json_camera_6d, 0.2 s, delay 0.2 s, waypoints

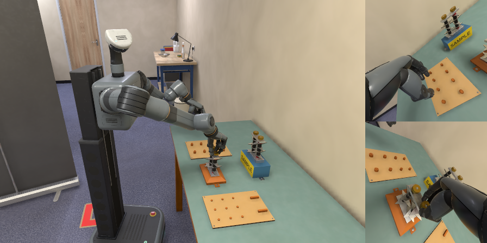R 160 147 1145, 0 92 40, 75 -26 61, 19, tips 17 26 123, 25 60 124, 6 63 125, -13 42 57. L 82 -13 1390, 0 92 40, -99 6 -15, 35, tips 17 -21 124, 26 -72 124, 6 -73 124, -13 -40 67. Base. Camera 754, 0 -91 -40
{"right": {"position": [0.160, 0.147, 1.145], "rotation": [-0.662, -0.299, 0.687, 0.749, -0.261, 0.609], "gripper": 0.019, "thumb": [0.017, 0.026, 0.123], "index": [0.025, 0.060, 0.124], "middle": [0.006, 0.063, 0.125], "ring": [-0.013, 0.042, 0.057]}, "left": {"position": [0.082, -0.013, 1.390], "rotation": [0.160, 0.394, -0.905, -0.987, 0.064, -0.147], "gripper": 0.035, "thumb": [0.017, -0.021, 0.124], "index": [0.026, -0.072, 0.124], "middle": [0.006, -0.073, 0.124], "ring": [-0.013, -0.040, 0.067]}, "base": [0.000, 0.000, 0.000]}

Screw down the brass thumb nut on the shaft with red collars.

{"right": {"position": [0.161, 0.147, 1.143], "rotation": [-0.133, -0.389, 0.911, 0.991, -0.060, 0.119], "gripper": 0.005, "thumb": [0.018, 0.038, 0.120], "index": [0.025, 0.055, 0.122], "middle": [0.006, 0.055, 0.121], "ring": [-0.013, 0.041, 0.057]}, "left": {"position": [0.082, -0.013, 1.390], "rotation": [0.157, 0.389, -0.908, -0.988, 0.061, -0.145], "gripper": 0.034, "thumb": [0.017, -0.021, 0.123], "index": [0.026, -0.071, 0.124], "middle": [0.006, -0.072, 0.124], "ring": [-0.013, -0.040, 0.067]}, "base": [0.000, 0.000, 0.000]}
